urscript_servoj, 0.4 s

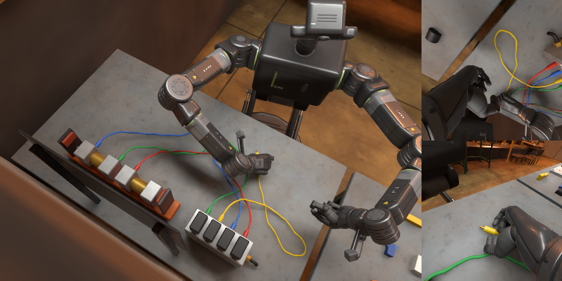R joints 113 29 -119 99 -31 60 124, 356 -46 848, -41 -12 -91, -28 96 0, 15, tips 17 26 106, 17 68 107, 6 44 74, -10 40 66, -21 39 60. L joints 108 37 -88 67 -53 98 -74, 536 140 1001, -36 -86 -35, -3 -36 93, 14, tips 17 -26 107, 18 -68 108, 6 -43 74, -10 -41 66, -21 -39 60. Torso joints 197. Base. Camera 855 -111 1943, -43 -11 -90, -29 96 2
servoj([1.9688, 0.4990, -2.0760, 1.7285, -0.5493, 1.0537, 2.1719]) # right
rq_move(216) # right
set_thumb([0.017, 0.026, 0.106]) # right
set_index([0.017, 0.068, 0.107]) # right
set_middle([0.006, 0.044, 0.074]) # right
set_ring([-0.010, 0.040, 0.066]) # right
set_little([-0.021, 0.039, 0.060]) # right
servoj([1.8833, 0.6535, -1.5444, 1.1682, -0.9164, 1.7114, -1.2851]) # left
rq_move(217) # left
set_thumb([0.017, -0.026, 0.107]) # left
set_index([0.018, -0.068, 0.108]) # left
set_middle([0.006, -0.043, 0.074]) # left
set_ring([-0.010, -0.041, 0.066]) # left
set_little([-0.021, -0.039, 0.060]) # left
set_torso([0.197])
set_base([0.000, 0.000, 0.0000])

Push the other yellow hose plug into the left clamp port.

servoj([1.9560, 0.4944, -2.0792, 1.7202, -0.5546, 1.0553, 2.1591]) # right
rq_move(224) # right
set_thumb([0.017, 0.030, 0.107]) # right
set_index([0.017, 0.064, 0.108]) # right
servoj([1.8830, 0.6522, -1.5446, 1.1659, -0.9165, 1.7119, -1.2860]) # left
set_middle([0.006, -0.044, 0.073]) # left
set_base([0.000, 0.000, -0.0004])
